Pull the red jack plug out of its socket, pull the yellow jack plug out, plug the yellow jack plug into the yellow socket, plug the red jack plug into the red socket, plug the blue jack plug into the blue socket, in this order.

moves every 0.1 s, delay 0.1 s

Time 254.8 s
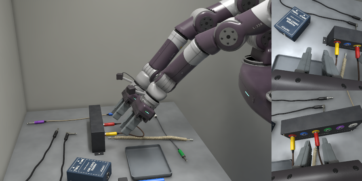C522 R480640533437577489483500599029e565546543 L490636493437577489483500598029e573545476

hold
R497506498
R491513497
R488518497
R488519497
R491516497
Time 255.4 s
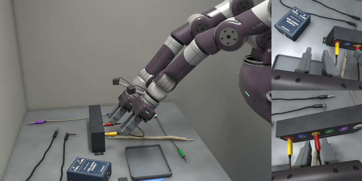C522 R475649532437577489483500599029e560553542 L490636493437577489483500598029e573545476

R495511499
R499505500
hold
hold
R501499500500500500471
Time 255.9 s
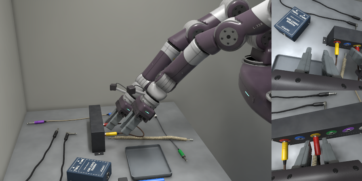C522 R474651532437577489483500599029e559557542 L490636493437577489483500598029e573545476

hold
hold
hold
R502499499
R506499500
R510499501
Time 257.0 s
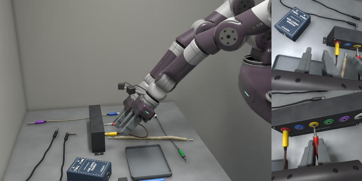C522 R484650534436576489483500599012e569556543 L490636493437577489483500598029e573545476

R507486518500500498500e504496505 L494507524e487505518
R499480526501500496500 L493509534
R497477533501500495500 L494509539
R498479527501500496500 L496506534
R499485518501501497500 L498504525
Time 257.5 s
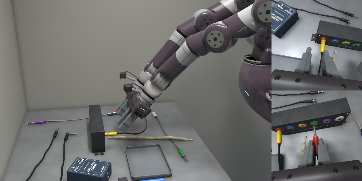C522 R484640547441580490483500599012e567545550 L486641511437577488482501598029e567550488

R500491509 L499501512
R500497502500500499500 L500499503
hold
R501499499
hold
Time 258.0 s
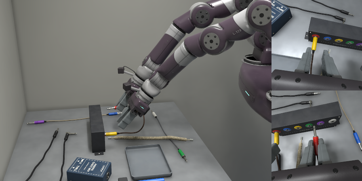C522 R484639549442581490483500599012e565541551 L486641513437577489483500598029e566551490

hold
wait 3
R501499499 L502498499
hold
R501498499 L501499499
hold
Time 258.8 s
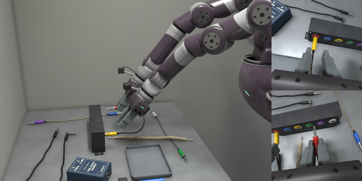C522 R484639548442581490483500599012e565541551 L486641513437577489483500598029e566551489

hold
L493504495
L486509492
L481515491
L480517491
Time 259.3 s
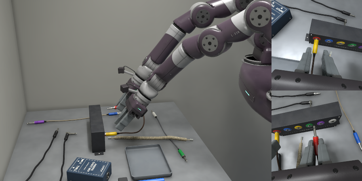C522 R484639548442581490483500599012e565541551 L480645511437577489482500598029e562556489

L485516493
L493512496
L498505499
hold
hold
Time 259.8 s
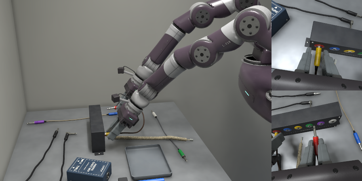C522 R484639548442581490483500599012e565541551 L476651509437577489483500598029e559561488

L501499500500500500471
hold
hold
hold
hold
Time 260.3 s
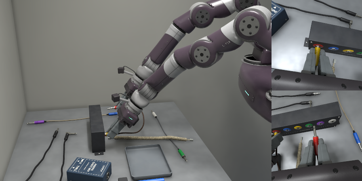C522 R484639549442581490483500599012e565541551 L476651509437577489483500598013e559561489

L506499498
L511499499
L518499500
L525499501
L529499501
R503498502 L528499503
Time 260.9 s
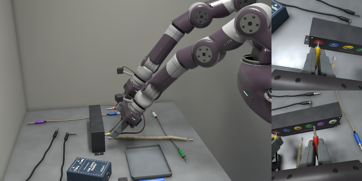C522 R484639548442581490483500599012e565541551 L481651510436576490484499599013e564559488

R499500512 L516500514
R495501525 L504501526
R493501535 L496501536
R493499540 L493500540
R496498532 L492498531
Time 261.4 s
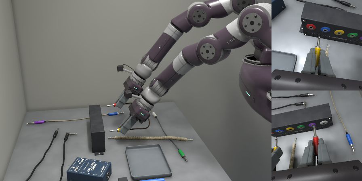C522 R481640563442581490483501599012e561541560 L485651525437577488482501598013e563563498

R499498520 L492497519
R500498508 L495497508
L498498500
hold
hold
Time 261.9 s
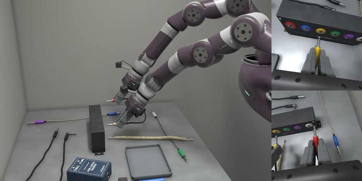C522 R480639568442581490483500599012e560542563 L482651530437577489482500598013e562565501

L496498500
L492497499
L490498498
L489498497
L488499497
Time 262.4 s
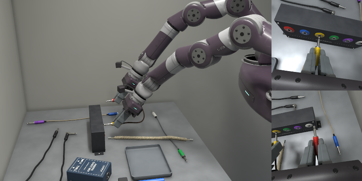C522 R480639568442581490483500599012e560542563 L478651530437577488482501598013e559567501

L487498497
L486498496
L484498496
L482498496
L481498496
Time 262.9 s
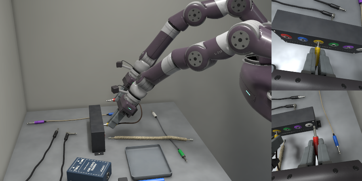C522 R481639568442581490483500599012e560542563 L472651529438578488482501598013e555570500

L488497497
L490497497
hold
hold
L494497498
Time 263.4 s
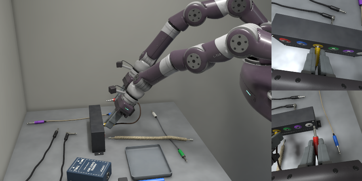C522 R481639568442581490483500599012e560542563 L472651529438578488482501598013e555570500

L498497498501500502515
L499497498
L499497498500500502500
hold
L504496500
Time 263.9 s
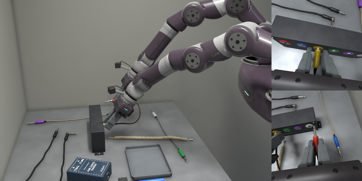C522 R480640568442581490483500599012e560542563 L471651528437577489482500598028e556569500

L507488500
L510478499
L513467493
L516461484
Re500501500 L515460474500500499500e512457482
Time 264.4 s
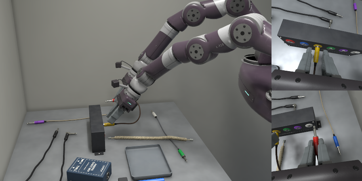C522 R480639568442581490483500599012e560542563 L476638526436576489483500598028e560554498

L513462466500501498500
L513466461
R502499497 L515470459499501497500
R504498487500500501500 L517473458499502497500
R507497475500500503500 L519476457500502497500
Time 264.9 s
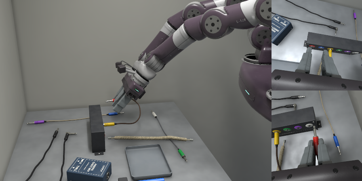C522 R481639566442581490483500599012e561542562 L484620507438578491486500599028e568532483

R510497463500500504500 L522479456500502496500
R512496454499499504500 L524482455500502496500
R512497450499499503500 L524484454500502496500
R511499450499500502500 L524484455500502496500
R511500450499500502500 L524485456499502497500
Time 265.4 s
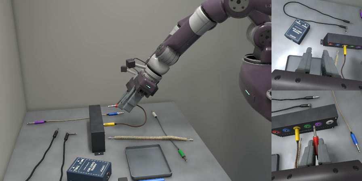C522 R486638545437577489483500599012e572545548 L495611486442581495490500600028e578516468

R510501450 L524485456499502497500
R510502450 L524485456500502497500
R508506452 L524485456500501497500
R504517462 L523485457499501498500
R499527474 L522486459
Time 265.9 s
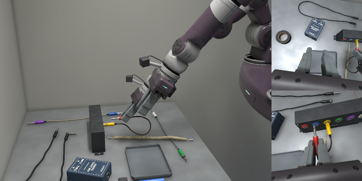C522 R490641519436576490483500599012e577552536 L508603463446584497494499600028e588502457

R495525486 L518489467
R493517494 L513492477500500498500
R496507499 L508495488
R499501501
L502499500499500500500
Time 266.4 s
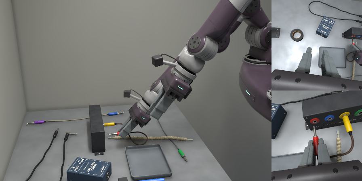C522 R487651513436576489483500599012e575561534 L515599450447585498495499600028e589496453

hold
hold
hold
hold
R501499501 L501499501
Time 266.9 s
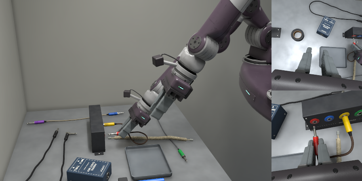C522 R487651513436576489483500599012e575561534 L515599450447585498495500600028e590496454

R501499502 L501499502
hold
hold
hold
R496499500
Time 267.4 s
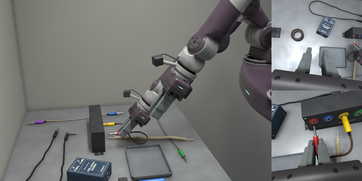C522 R487651513436576489483500599012e575561534 L515599450447585497495500600028e590496454

R492499500500500499500
R490499500
R490498499
R489499499
R487499498
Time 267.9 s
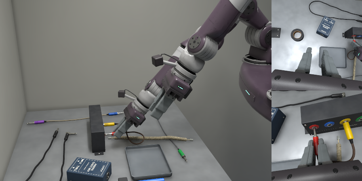C522 R482651513437577489483500599012e568560533 L515599450447585497495500600028e590496454

R486498498
R486498498
R484498498
R483498498
R487498498500500502500
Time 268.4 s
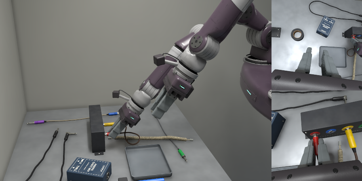C522 R477651512438578489483500599013e562559531 L515599450447585497495500600028e590496454

hold
hold
R496498500
R500498501500500502515
R501498500
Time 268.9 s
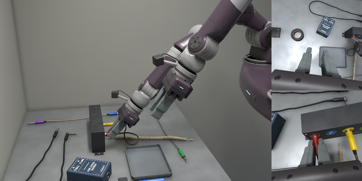C522 R477651512437577489483500598026e563560531 L514599450447585498495500600028e589496454

hold
hold
R503496501
R506488502
R510479504
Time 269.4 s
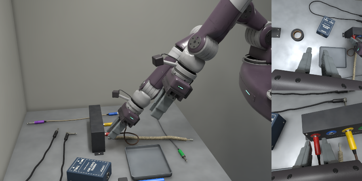C522 R478648512436577489483499599027e565559532 L515599450447585498495500600028e590496454

R516472512502497499500
R521469523505492499503
R525475534510486498500
R526484541514480496506
R527491543518474495500
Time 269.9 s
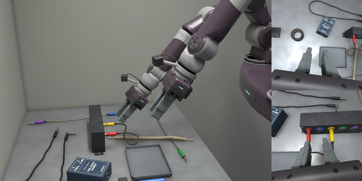C522 R490635528442580487459484590035e571540540 L515599450447585498495500600028e590496454

R528495541520469494504
R528498535520467493500
R527500532519466492504
R526501529518465492500
R525502527516464492504
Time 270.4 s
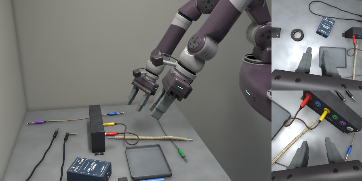C522 R503634545461591486413469539047e566526550 L515599450447585498495500600028e590496454

R524503525514464492500
R524503525513464491503
R524503525512463491500
R524503526510462491500
R524504526508462490500
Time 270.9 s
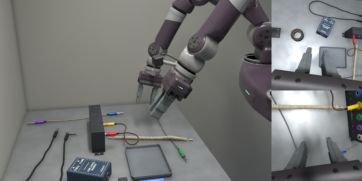C522 R514636557483598487405480474050e562522559 L515599450447585498495500600028e590496454

R525505526506462490504
R526506528505462490500
R527507530503462489500
R529509534501463488500
R532512537500464488500
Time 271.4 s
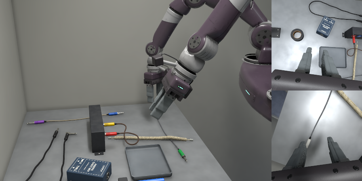C522 R529640575513599490449498414054e560526567 L515599450447585498495500600028e590496454

R532514538499468490500
R531514537499474492500
R526512531499482494500
R519508522500488495500
R511503512
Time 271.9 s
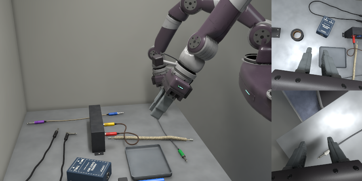C522 R541646590526596494482499402054e560533577 L515599450447585497495500600028e590496454

R504501504501498499500
hold
R501499499
R501499499500500500500
B507498504
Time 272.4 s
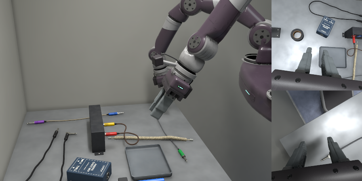C522 R542647591527596495484500401054e560533578 L515599450447585497495500600028e590496454

R501499500 B518495511
B531491518
B542489524
B550487529
B555486533
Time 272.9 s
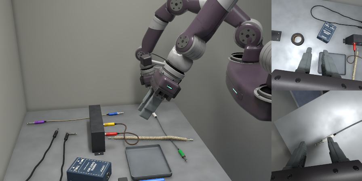C522 R518647591528596497491500400054e537534579 L502599448447585494488500599028e576496457

B557485534
B555486533
B550487530
B542489525
B532492518
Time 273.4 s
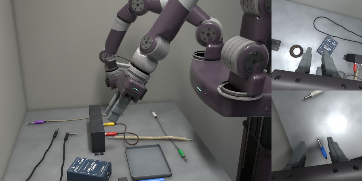C522 R479647586528596501504500400054e502533577 L479599443449585487476500597028e554496461

B519495511
hold
hold
hold
hold
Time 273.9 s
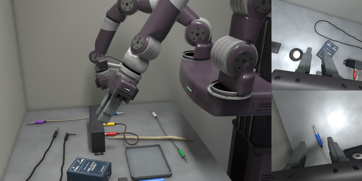C522 R476646585528596501505500400054e496533576 L479598442449585487475500597028e551496461

hold
hold
hold
hold
hold
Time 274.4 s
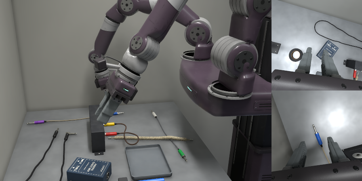C522 R475647585528596501505500400054e496533576 L478599442449585487475500597028e550496461

hold
R502511498500500500489
R504523497500500500481
R505530497
R504530497
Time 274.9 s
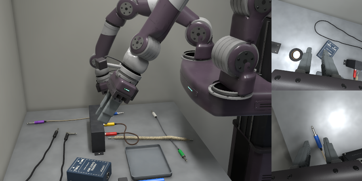C522 R477657584528596501505500400035e494540576 L478599442449585487475500597028e550496461

R503525498
R502517499
R501508500
hold
hold
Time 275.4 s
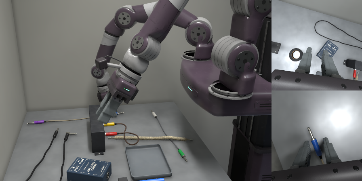C522 R477663584528596501505500400035e493547576 L478599442449585487475500597028e550496461

R500499500500500501465
hold
hold
hold
R501498500
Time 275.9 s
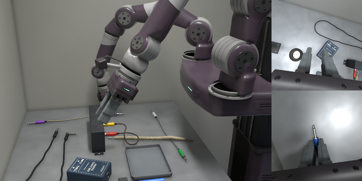C522 R477663584527596501505500400012e493547576 L478599442449585487475500597028e550496461

R501489500
R502478498
R503467494
R504461489
R505464488
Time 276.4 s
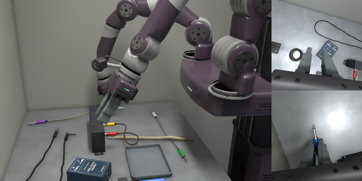C522 R478651582526596501505500400012e496535574 L478599442449585487475500597028e550496461

R505473489
R503485493
hold
hold
R501499500
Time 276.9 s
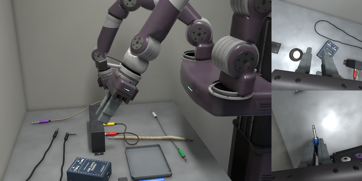C522 R479644579527596501505500400012e498529572 L478599442449585487475500597028e550496461

hold
R503494494500502500500
R505487484500505501500
R506483475500514503500
R507484470500527505500
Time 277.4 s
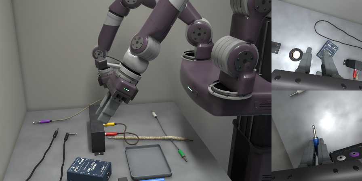C522 R480639573525597499495500400012e500524569 L478599442449585487475500597028e550496461

R506487470500537506500
R505491474499540505500
R504495478499541504500
R503497481499541503500
R503497482499541503500
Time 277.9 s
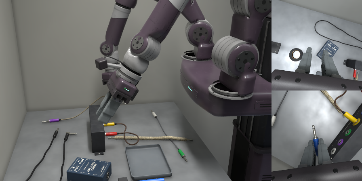C522 R482635559511599487430498429012e506516565 L478599442449585487475500597028e550496461

R502497483499541502500
R503498484498541501500
R503499485498541501500
R502499486499541501500
R502499485499540500500
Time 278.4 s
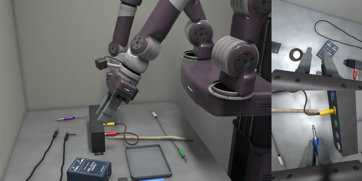C522 R483635551496598483400496499012e510513561 L478599442449585487475500597028e550496461

R503499485498540500500
R503499484498540501500
R504499483498540501500
R504499482497540501500
R504499480496540502500
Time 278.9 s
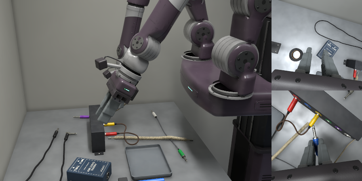C522 R485635542483598488428496569012e517513553 L478599442449585487475500597028e550496461

R506499476496540503500
R508502470496536503500
R509507463495531502500
R506516468496522502500
R501527481498510501500
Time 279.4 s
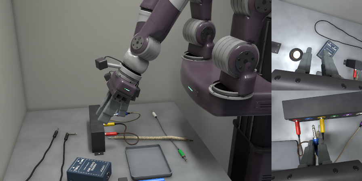C522 R488639526473596496482499598012e528520541 L478599442449585487475500597028e550496461

R497529492
R494523498
R494514500
hold
hold
